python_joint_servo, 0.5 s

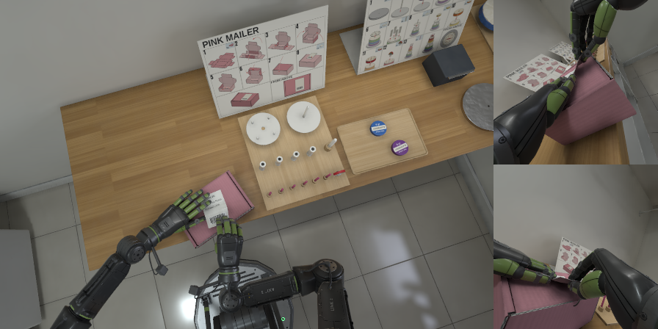R joints 30 24 -81 118 -59 -99 96, 443 -69 106, 82 -5 -58, 53 -33 78, 0, tips 15 37 125, 21 50 125, 4 54 126, -13 49 122, -28 49 109. L joints 54 40 -77 92 95 -24 -39, 496 28 22, 16 -36 -92, -35 85 -39, 30, tips 55 -104 74, 26 -143 96, 4 -154 101, -17 -145 97, -39 -123 85. Torso joints 472. Base. Camera 386 -141 1050, 22 -6 -97, -30 -95 0
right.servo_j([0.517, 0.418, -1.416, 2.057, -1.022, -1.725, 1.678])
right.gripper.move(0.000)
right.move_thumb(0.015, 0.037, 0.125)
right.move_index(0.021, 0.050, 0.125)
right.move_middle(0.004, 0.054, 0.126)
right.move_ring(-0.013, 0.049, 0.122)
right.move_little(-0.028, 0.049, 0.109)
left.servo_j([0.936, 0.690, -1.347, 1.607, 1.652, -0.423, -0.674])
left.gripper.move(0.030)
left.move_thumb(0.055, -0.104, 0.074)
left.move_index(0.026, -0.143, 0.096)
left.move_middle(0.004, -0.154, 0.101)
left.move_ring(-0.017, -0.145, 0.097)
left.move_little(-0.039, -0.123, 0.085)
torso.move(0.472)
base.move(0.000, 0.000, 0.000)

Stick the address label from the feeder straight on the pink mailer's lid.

right.servo_j([0.517, 0.418, -1.416, 2.056, -1.022, -1.725, 1.679])
right.move_thumb(0.016, 0.046, 0.122)
right.move_index(0.021, 0.049, 0.124)
right.move_middle(0.004, 0.049, 0.124)
right.move_ring(-0.013, 0.049, 0.121)
left.servo_j([0.988, 0.722, -1.375, 1.659, 1.591, -0.458, -0.558])
left.gripper.move(0.024)
left.move_index(0.026, -0.142, 0.099)
left.move_middle(0.002, -0.144, 0.111)
left.move_ring(-0.017, -0.142, 0.101)
